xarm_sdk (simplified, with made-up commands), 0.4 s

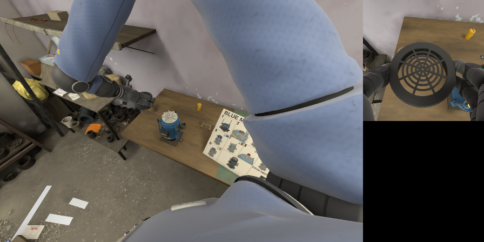R 725 -8 257, 50 -46 -73, -68 -73 -1, 99, tips 0 -63 176, 15 59 178, -15 59 178. Base. Head -20 49. Camera 131 -28 708, 61 -22 -76, -34 -94 0
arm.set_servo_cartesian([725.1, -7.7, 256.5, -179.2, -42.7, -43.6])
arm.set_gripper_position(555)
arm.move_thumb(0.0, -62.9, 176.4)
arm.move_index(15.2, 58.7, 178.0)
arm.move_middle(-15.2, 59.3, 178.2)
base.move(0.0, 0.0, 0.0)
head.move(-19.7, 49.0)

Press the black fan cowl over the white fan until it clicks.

arm.set_servo_cartesian([652.3, -66.1, 281.1, -179.7, -43.1, -43.8])
arm.set_gripper_position(471)
arm.move_thumb(0.0, -30.2, 173.6)
arm.move_index(15.2, 32.1, 175.9)
arm.move_middle(-15.2, 34.0, 176.1)
base.move(0.1, 0.0, 0.0)
head.move(-19.7, 48.9)
